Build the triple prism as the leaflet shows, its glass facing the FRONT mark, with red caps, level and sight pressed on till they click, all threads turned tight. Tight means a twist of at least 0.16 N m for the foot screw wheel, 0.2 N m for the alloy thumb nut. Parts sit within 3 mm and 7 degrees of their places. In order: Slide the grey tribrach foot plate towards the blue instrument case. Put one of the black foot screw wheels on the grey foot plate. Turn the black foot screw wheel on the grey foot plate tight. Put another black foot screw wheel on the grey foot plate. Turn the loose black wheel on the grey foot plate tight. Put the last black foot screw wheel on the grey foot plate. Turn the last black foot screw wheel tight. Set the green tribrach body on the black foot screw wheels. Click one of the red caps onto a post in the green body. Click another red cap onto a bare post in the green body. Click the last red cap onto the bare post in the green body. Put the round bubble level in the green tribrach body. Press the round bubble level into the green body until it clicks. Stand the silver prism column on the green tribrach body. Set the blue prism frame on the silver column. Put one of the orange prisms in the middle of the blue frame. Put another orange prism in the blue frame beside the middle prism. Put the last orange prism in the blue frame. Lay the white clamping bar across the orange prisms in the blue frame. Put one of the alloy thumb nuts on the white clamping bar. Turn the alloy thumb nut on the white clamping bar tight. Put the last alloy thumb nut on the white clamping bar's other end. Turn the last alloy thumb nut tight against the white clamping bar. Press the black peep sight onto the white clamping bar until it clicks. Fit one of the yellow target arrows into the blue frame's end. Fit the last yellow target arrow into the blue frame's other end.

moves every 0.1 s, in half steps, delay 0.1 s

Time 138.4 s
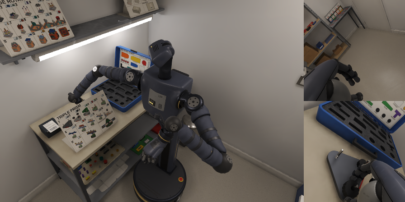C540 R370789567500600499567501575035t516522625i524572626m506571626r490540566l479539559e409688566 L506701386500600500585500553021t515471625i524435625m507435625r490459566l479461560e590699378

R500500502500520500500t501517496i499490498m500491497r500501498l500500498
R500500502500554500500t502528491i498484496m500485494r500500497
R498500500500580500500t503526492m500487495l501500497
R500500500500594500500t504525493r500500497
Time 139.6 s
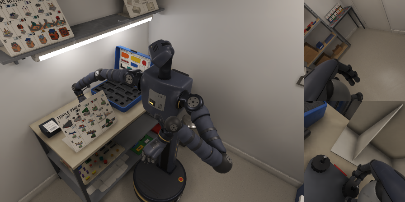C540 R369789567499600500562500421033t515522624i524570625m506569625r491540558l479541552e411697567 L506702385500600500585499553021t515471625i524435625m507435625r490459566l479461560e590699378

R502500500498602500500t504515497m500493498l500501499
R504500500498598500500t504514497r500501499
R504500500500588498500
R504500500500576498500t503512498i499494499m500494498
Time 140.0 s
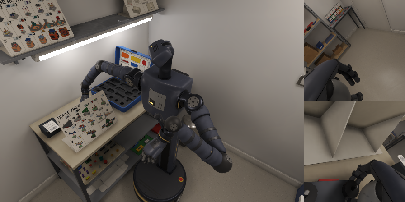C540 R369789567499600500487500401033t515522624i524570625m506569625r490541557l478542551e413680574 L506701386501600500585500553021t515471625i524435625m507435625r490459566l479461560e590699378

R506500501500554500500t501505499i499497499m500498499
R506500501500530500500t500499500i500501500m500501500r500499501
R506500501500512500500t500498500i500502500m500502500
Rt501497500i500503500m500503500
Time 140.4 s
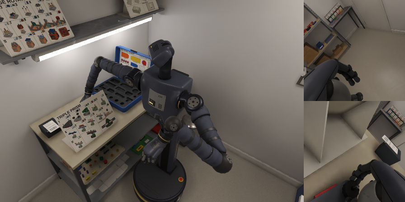C540 R369789567499600500462500408036t514521624i524572626m506571626r490541557l478542551e412675573 L506701386501600500585500553021t515471625i524435625m507435625r490459566l479461560e590699378

Rt501496500i500504500m500503500
Rt501495500i500505500m500506500r500500503l501498502
R500500500t500497500r500499504l500499502
Rl500498506
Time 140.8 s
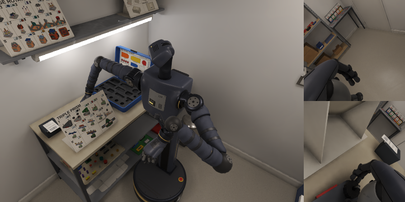C540 R370789567499600500462500408046t515516624i524577626m506577626r490540560l479540553e412674573 L506701386500600500585500553021t515471625i524435625m507435625r490459566l479461560e590699378

R498500498500480500500r500500505
R498500498500452500500l500499502
R498500498500426500500r500501503l500500502
R500500502500412500500r500500502
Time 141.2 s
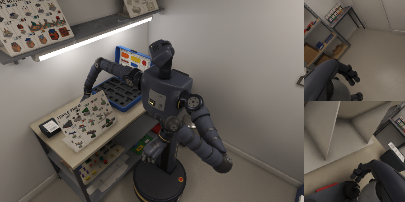C540 R369789567499600500493500400047t515516624i524578626m506578626r490540564l478539557e413680574 L506701386500600500585500553021t515471625i524435625m507435625r490459566l479461560e590699378

R500500504500404500500
R502500502502400498500r500500501l501500501
R502500500502398498500l501500501e484572450
R500500500502396500500
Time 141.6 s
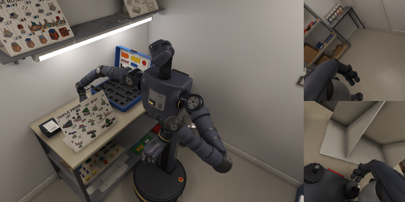C540 R370789568499600499561500421047t515516624i524578626m506578626r490540566l479539559e412696568 L506701386500600500585500553021t515471625i524435625m507435625r490459566l479461560e590699378

R498500498502394500500
R500500498502394500500
R498498498502392500500
R500498500502392500500t500501500i500498500m500497499
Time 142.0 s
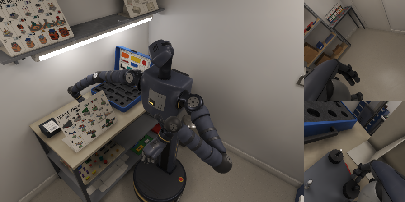C540 R369789567499600500599501487047t515516624i524578626m506578626r490540566l479539559e408698561 L506702385501600500585500553021t515471625i524435625m507435625r490459566l479461560e590699378

R500500500502394500500t500505500i500495500m500494499
R500500500500396500500i500495500
R500500498500404500500i500494500m500495500
R500500498502418500500t500504500i500495500m500496500
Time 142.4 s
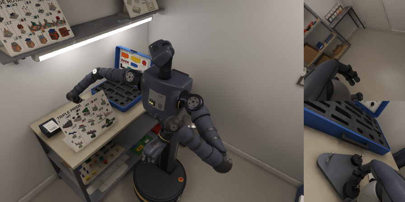C540 R369789567499600499581501559037t515520624i524573626m506572625r490540566l479539559e408691564 L506701386501600500585500553021t515471625i524435625m507435625r490459566l479461560e590699378

R500500498502448500500i500499500m500499500
R500500500500480500500t500504500m500501500
R500500502500518500500t500507499i499494499m500496499
R500500502500552500500t501518495i498487497m500490497r500500497l500500498
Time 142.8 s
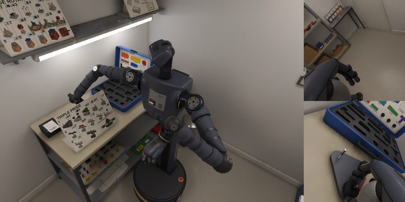C540 R369789567499600500569501573035t514522624i524572626m506572625r490540566l479539559e409689566 L506701386500600500585500553021t515471625i524435625m507435625r490459566l479461560e590699378

R500500500500578500500t503527492i498483496m500485495
R500500500500594500500t504524493i498486496m500488496r500500497l501500497
R500500500498602500500t504522494r500500497
R500500500498604500500t504520495i498488497m499490497r500500497l501501498
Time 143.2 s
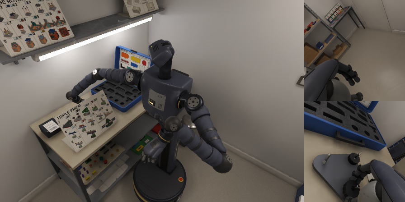C540 R369789567499600500597501525032t514523624i524570625m507570625r490540563l479539557e408694563 L506701386500600500585500553021t515471625i524435625m507435625r490459566l479461560e590699378

R500500500500604500500t504518496i498489498m499491498r500500497l500500498
R500500502500604500500t503516496i499490498m499492498r500500497l500500498
R502500502498604500500t503515497i499491498m500493498l500500498
R502500502498604500500t502513497m500494498r500501497l500501498
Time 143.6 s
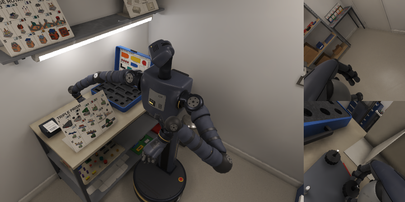C540 R369789567500600500581500442032t515523624i524570626m506569625r491540559l479540554e411700563 L506702385500600500585500553021t515471625i524435625m507435625r490459566l479461560e590699378

R502500502500602500500t502512497i498492498m500495498l500501498
R502500500500602500500t503511498i498493499
R500500500498600502500r499501499l500501499
R500500500498596502500t503514497i499492498m500494498l500501499
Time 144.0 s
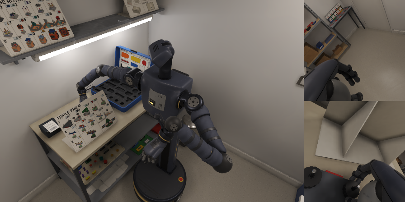C540 R369789567500600499519499402033t515522624i524571626m506570625r490541557l479541552e414687573 L506701386500600500585500553021t515471625i524435625m507435625r490459566l479461560e590699378

R502500500500586500500i499491498r499501499
R502500500500574500500t501513497i499492498
R504500500500554500500t501506499i499497499m500498499
R504500500500530500500t501500500i500501500m500501500
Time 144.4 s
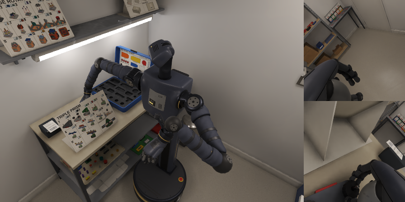C540 R369789567500600500465499406033t515522624i524570626m506570625r490542556l478542551e412676573 L506702385501600500585499553021t515471625i524435625m507435625r490459566l479461560e590699378

R502500502500512500500t501498500i500502500m500502500r500500501
R502500500500504500500t501497500i500503500m500502500
Rt501496500i500504500m500503500
Rt500495500i500506500m500505500r500500502l501498502
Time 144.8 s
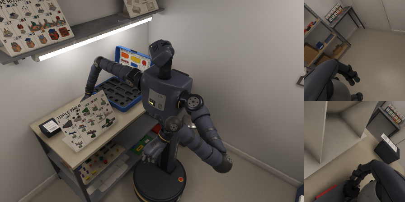C540 R370790567500600500460500408039t515520624i524574626m506573625r490542557l478542551e412675573 L506701386500600500585500553021t515471625i524435625m507435625r490459566l479461560e590699378

Ri500504500m500505500r500500504l501498503
Rr500499503l501498506
R498500498500484500500m501501500r500499506l500499505
R498500498500458500500i500499500r500499505l500499503
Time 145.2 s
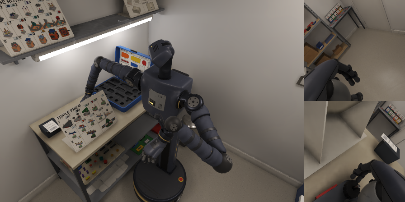C540 R369790567499600500464500407047t515516624i524578626m506578625r490541561l479539556e412675573 L506701386500600500585500553021t515471625i524435625m507435625r490459566l479461560e590699378

R500500498500432500500r500500504l500500502
R500500500500416500500r500500502l500500502
R500500502500406500500
R502500504502400500500r500500501e495578475
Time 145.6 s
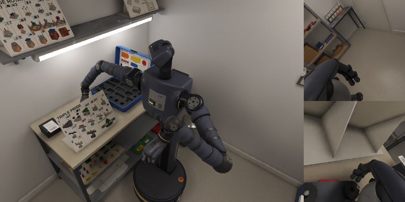C540 R369789567499600499513499401047t515516624i524577626m507578625r490540565l478539559e413683574 L506701386500600500585500553021t515471625i524435625m507435625r490459566l479461560e590699378

R502500502502398500500
R498498498502392500500
R500500498502392498500
R500500498502392498500
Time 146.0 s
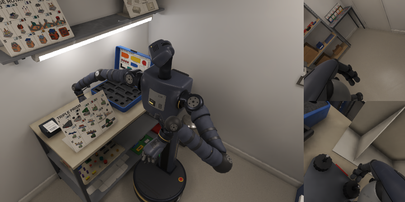C540 R369789567499600499578501437047t515516624i524577626m507578625r490540566l478539559e412698566 L506701386500600500585500553021t515471625i524435625m507435625r490459566l479461560e590699378

R500500498502392500500
R500500500502392500500
R500498500502392500500t500505500i500494499m500495500
R502498500500392500500
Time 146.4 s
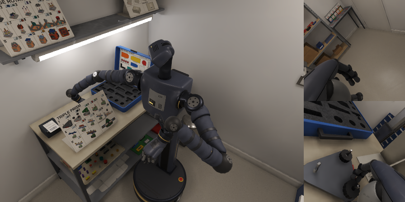C540 R369790567499600500599501512047t515516624i524577626m507577625r490540566l478539559e408698561 L506701386500600500585500553021t515471625i524435625m507435625r490459566l479461560e590699378

R502500500500400500500i500494500m500495500
R500500498502412500500t500504500i500496500m500495500
R500500498502438500500i500501500
R500500500500472500500t500504500m499500500
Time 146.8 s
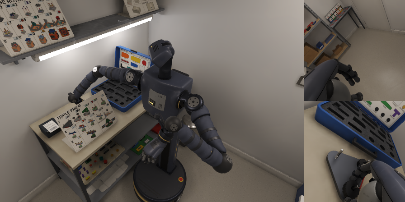C540 R370790567500600500566500575036t515521624i524572625m507571625r490540566l478539559e409689566 L506701386500600500585500553021t515471625i524435625m507435625r490459566l479461560e590699378

R498500500500510500500t500506499i499495499m500497499
R498500500500546500500t501521495i498488498m500490497r500500497l501500498
R500500500500576500500t503533488i498482495m500483493
R500500500500594500500t504531489r500500497l501501497
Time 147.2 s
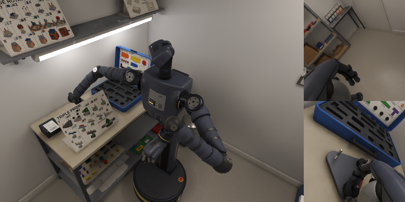C540 R369790567499600500584500554032t514524624i524570625m506570625r490540564l479539558e408692564 L506701386500600500585500553021t515471625i524435625m507435625r490459566l479461560e590699378

R500500500498604500500t504528491i498484496m499484495r500500497l501501497
R502500502498606500500t504525493i498486497m499486496
R502500500500606500500t504522494i498488498m499488497r500500497l500500498
R502500500500606500500t503518495i498490498m500491497r500500497l500500498
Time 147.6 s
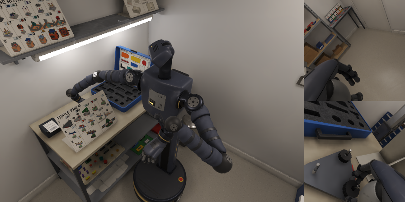C540 R369790567500600500598500479031t515523624i525570625m506569625r490540561l479540555e409700560 L506701386500600500585500553021t515471625i524435625m507435625r490459566l479461560e590699378

R502502502498606500500t502513497i498493499m500493498l500500498
R502502502498604500500t502510498i499495499m500496498r500501497l500501498
R502500502500604500500t502508499i499496499m500496499l500501498
R502500500500602500500
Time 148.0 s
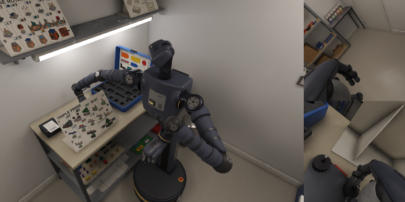C540 R369790567500600500555500416033t514522624i524570625m506570625r490541558l479541552e413696569 L506702385500600500585500553021t515471625i524435625m507435625r490459566l479461560e590699378

R502500500500600500500t503510498i499495499r500501499l500501499
R502500500500596502500t503512498i499494499m500494498
R502500500500586500500
R504500500500576500500t502513498r499501499
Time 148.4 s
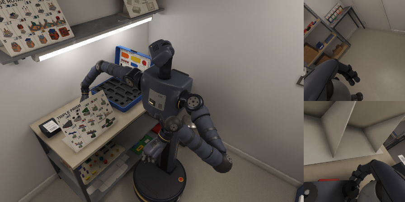C540 R369790567500600499488499401033t515522624i524570625m506569625r490542557l478542551e413680574 L506701386500600500585500553021t515471625i524435625m507435625r490459566l479461560e590699378

R504500500500558500500t501507499i499497499m500497499r500501500
R504502502500534500500t500500499i500501500m500501500r500499500
R504502500500514500500t500498500i500502500m500502500r500499500
R504500500t500497500i500503500m500503500
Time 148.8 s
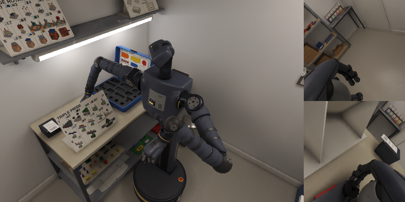C540 R369790567500600499460499408035t515521624i524571625m506571626r490542557l478542551e412675573 L506701385500600500585500553021t515471625i524435625m507435625r490459566l479461560e590699378

R502500500502502500500t501496500i500504500m500503500
Rt501495500i500506500m500506500r500500502l500499501
R502500500500500500500t500497500i500504500r500499504l500500503
Rl500499504
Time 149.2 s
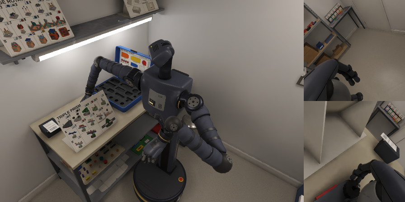C540 R370790567500600500459500409045t515517624i524576626m506576626r490541557l478541552e412674572 L506701386500600500585500553021t515471625i524435625m507435625r490459566l479461560e590699378

R500500500r500499506
R498500498500484500500l501498504
R498500498500456500500r500500504
R498500498500432500500r500500502l501499503
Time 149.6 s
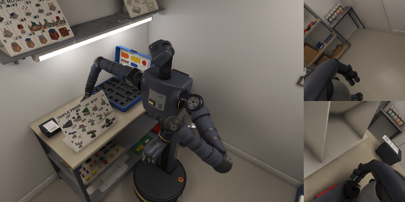C540 R370790567499600500467500405047t515516624i524577626m506578626r490540564l478540557e412675573 L506701386500600500585500553021t515471625i524435625m507435625r490459566l479461560e590699378

R500500500500416500500r500500502
R500500502500408500500l500500502
R502500504502402500500e499578478
R502500502502398500500
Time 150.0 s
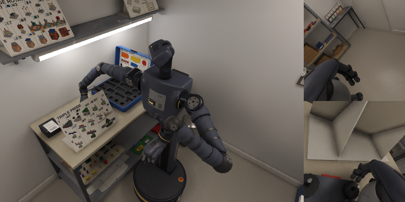C540 R370790567499600499538500408047t515516624i524577626m506578626r490540566l479539559e414692572 L506701386500600500585500553021t515471625i524435625m507435625r490459566l479461560e590699378

R500500498502394500500
R500500498502392498500
R500498498502390498500
R500498498502390500500
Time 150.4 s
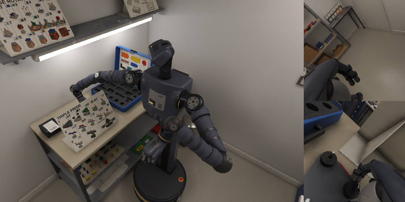C540 R369790567500600499592500462047t515516624i524577626m506578626r490540566l479539560e410701561 L506702385501600500585499553021t515471625i524435625m507435625r490459566l479461560e590698378

R500498500502390500500
R500498500502392500500t500505500i500495500m501495500
R502500500500392500500
R500500500500398500500t500505500i500494500m500495500
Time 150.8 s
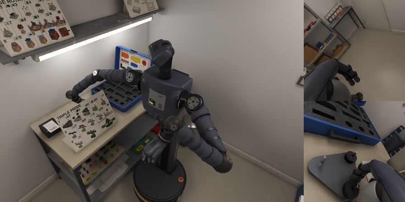C540 R369790567499600499591501541040t515519624i524574626m507575626r490540566l479539560e408694563 L506701386500600500585500553021t515471625i524435625m507435625r490459566l479461560e590698378

R500500498502412500500t500504500i500495500m500494500
R500500498502438500500t500504500
R500500500500472500500t500499500i499498500m500499500
R500500500500510500500t501513497i499492498m500494497r500500498l500500499
